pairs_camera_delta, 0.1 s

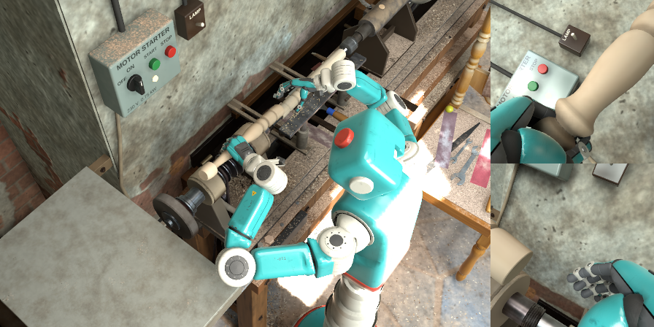R 112 -160 1495, -47 74 48, -76 -62 21, 50, tips 10 1 82, 14 60 83, 3 61 83, -8 61 81, -18 62 71. L -34 -37 1360, -46 6 89, 39 91 14, 0, tips 11 -26 79, 14 -33 82, 3 -27 77, -8 -27 79, -18 -30 71. Camera 1409, -2 -58 -81

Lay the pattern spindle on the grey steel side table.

R: position x=+24 y=-32 z=+2 rotation rx=+0.1 ry=+2.3 rz=+3.1 grip=-1 thumb thumb_x=+0 thumb_y=+0 thumb_z=+0 index index_x=+0 index_y=-1 index_z=+0 middle middle_x=+0 middle_y=+0 middle_z=+0 ring ring_x=+0 ring_y=+0 ring_z=+0 little little_x=+0 little_y=+0 little_z=+0 | L: position x=-36 y=+35 z=-27 rotation rx=+2.9 ry=-2.3 rz=-4.9 thumb thumb_x=+3 thumb_y=-30 thumb_z=-20 index index_x=-2 index_y=+19 index_z=-11 middle middle_x=+0 middle_y=+2 middle_z=-2 ring ring_x=+1 ring_y=+2 ring_z=-1 little little_x=+2 little_y=+1 little_z=+0
